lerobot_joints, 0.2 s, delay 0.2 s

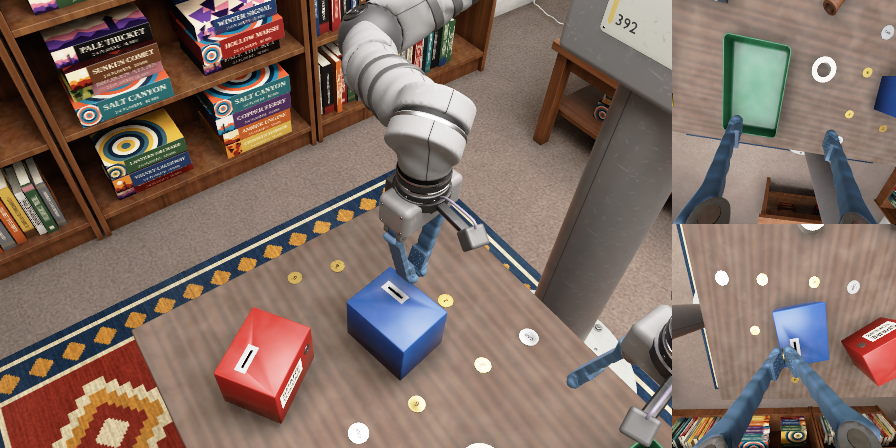R joints 67 11 -65 91 118 -138 25, 515 9 130, 2 1 -100, 99 15 2, 0. L joints 89 64 -90 115 -126 108 -164, 464 322 159, 0 0 -100, 0 -100 0, 124. Camera 847 367 790, -33 -56 -76, -84 54 -3
{"right_j1.pos": 66.7, "right_j2.pos": 11.2, "right_j3.pos": -65.4, "right_j4.pos": 91.3, "right_j5.pos": 118.2, "right_j6.pos": -138.5, "right_j7.pos": 24.9, "right_grip.pos": 0, "left_j1.pos": 89.2, "left_j2.pos": 64.3, "left_j3.pos": -90.3, "left_j4.pos": 114.6, "left_j5.pos": -125.5, "left_j6.pos": 108.5, "left_j7.pos": -164.3, "left_grip.pos": 100}

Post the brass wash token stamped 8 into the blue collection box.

{"right_j1.pos": 65.9, "right_j2.pos": 9.6, "right_j3.pos": -63.3, "right_j4.pos": 85.4, "right_j5.pos": 116.1, "right_j6.pos": -138.9, "right_j7.pos": 19.3, "right_grip.pos": 0, "left_j1.pos": 89.2, "left_j2.pos": 64.3, "left_j3.pos": -90.3, "left_j4.pos": 114.6, "left_j5.pos": -125.5, "left_j6.pos": 108.4, "left_j7.pos": -164.4, "left_grip.pos": 100}
